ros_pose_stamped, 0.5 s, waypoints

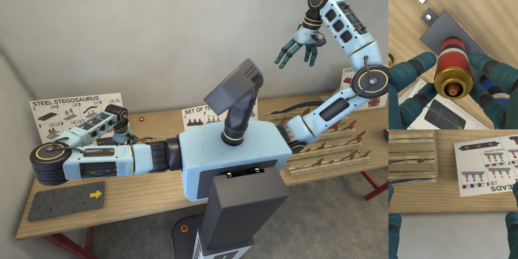R 328 -341 532, 0 0 -100, 0 100 0, 112, tips 19 -66 131, 19 66 131, -19 66 131, -19 -66 131. L 319 375 139, 0 0 -100, -71 70 0, 32, tips 18 24 131, 19 -24 131, -19 -24 131, -19 24 131. Base. Camera -313 217 922, 66 -17 -74, -20 -98 5
right_pose: {position: {x: 0.3282, y: -0.3415, z: 0.5319}, orientation: {x: 0.000, y: -1.000, z: 0.000, w: 0.001}}
right_gripper: {position: 0.1117}
right_thumb: {thumb_x: 0.0186, thumb_y: -0.0659, thumb_z: 0.1311}
right_index: {index_x: 0.0186, index_y: 0.0657, index_z: 0.1312}
right_middle: {middle_x: -0.0186, middle_y: 0.0657, middle_z: 0.1312}
right_ring: {ring_x: -0.0186, ring_y: -0.0657, ring_z: 0.1312}
left_pose: {position: {x: 0.3192, y: 0.3755, z: 0.1395}, orientation: {x: 0.386, y: -0.923, z: -0.002, w: 0.001}}
left_gripper: {position: 0.0317}
left_thumb: {thumb_x: 0.0183, thumb_y: 0.0236, thumb_z: 0.1310}
left_index: {index_x: 0.0186, index_y: -0.0242, index_z: 0.1309}
left_middle: {middle_x: -0.0186, middle_y: -0.0241, middle_z: 0.1313}
left_ring: {ring_x: -0.0186, ring_y: 0.0240, ring_z: 0.1312}
base: {forward: 0.0000, left: 0.0000, turn_left: 0.000}

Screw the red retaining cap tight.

right_pose: {position: {x: 0.3279, y: -0.3415, z: 0.5320}, orientation: {x: 0.000, y: -1.000, z: 0.000, w: 0.001}}
left_pose: {position: {x: 0.3191, y: 0.3752, z: 0.1389}, orientation: {x: 0.385, y: -0.923, z: -0.001, w: 0.002}}
left_gripper: {position: 0.0245}
left_thumb: {thumb_x: 0.0183, thumb_y: 0.0196, thumb_z: 0.1310}
left_index: {index_x: 0.0186, index_y: -0.0188, index_z: 0.1299}
left_middle: {middle_x: -0.0186, middle_y: -0.0175, middle_z: 0.1303}
left_ring: {ring_x: -0.0186, ring_y: 0.0180, ring_z: 0.1302}
